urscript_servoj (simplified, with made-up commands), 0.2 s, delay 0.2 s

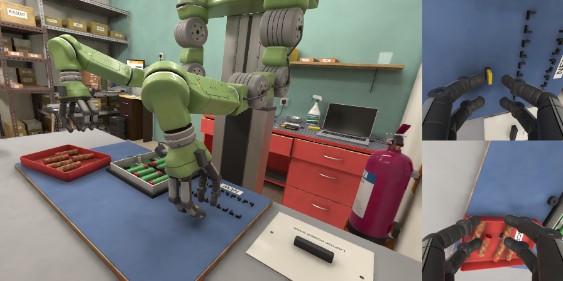R joints 18 -4 72 42 132 150 -9, 516 -281 112, 0 23 -97, -40 89 21, 32, tips 19 -24 146, 18 24 147, -18 24 146, -18 -24 146. L joints -1 4 64 29 45 -145 52, 507 244 47, -25 20 -95, -97 2 26, 22, tips 18 19 147, 18 -19 147, -18 -19 147, -18 19 146. Torso joints 697. Base. Camera 837 487 314, -78 -55 -28, -59 80 9
right: servoj([0.3125, -0.0710, 1.2635, 0.7298, 2.2962, 2.6239, -0.1526])
right: rq_move(190)
right: set_thumb([0.019, -0.024, 0.146])
right: set_index([0.018, 0.024, 0.147])
right: set_middle([-0.018, 0.024, 0.146])
right: set_ring([-0.018, -0.024, 0.146])
left: servoj([-0.0088, 0.0611, 1.1247, 0.5072, 0.7867, -2.5231, 0.9097])
left: rq_move(210)
left: set_thumb([0.018, 0.019, 0.147])
left: set_index([0.018, -0.019, 0.147])
left: set_middle([-0.018, -0.019, 0.147])
left: set_ring([-0.018, 0.019, 0.146])
set_torso([0.697])
set_base([0.000, 0.000, 0.0000])

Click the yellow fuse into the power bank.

right: servoj([0.3119, -0.0732, 1.2962, 0.7020, 2.2934, 2.6268, -0.1549])
right: rq_move(191)
left: servoj([-0.0387, -0.2153, 1.2322, 0.7853, 0.5929, -2.3207, 0.8270])
left: set_thumb([0.018, 0.020, 0.147])
left: set_index([0.018, -0.020, 0.147])
left: set_middle([-0.018, -0.018, 0.146])
set_torso([0.690])
set_base([0.000, 0.000, 0.0001])
